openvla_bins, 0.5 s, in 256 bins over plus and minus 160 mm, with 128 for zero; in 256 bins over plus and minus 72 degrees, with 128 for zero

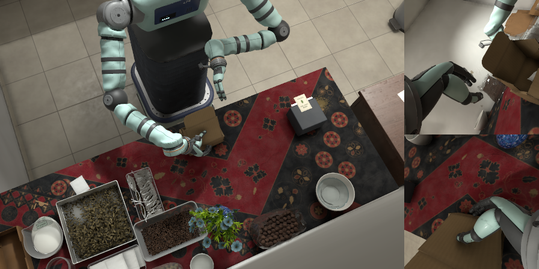R 18 22 1577, 49 -55 68, 25 84 49, 56, tips 13 5 105, 18 74 105, 4 74 105. L 80 -148 1566, 29 92 27, 12 -32 94, 27, tips 13 -19 104, 17 -59 105, 3 -59 105. Base. Camera 2318, 4 -35 -94

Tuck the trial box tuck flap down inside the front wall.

128 128 128 128 128 128 177 128 128 128 128 128 128 128 128 128 118 122 110 102 65 108 86 128 128 128 128 128 128 128 128 128 128 128 128
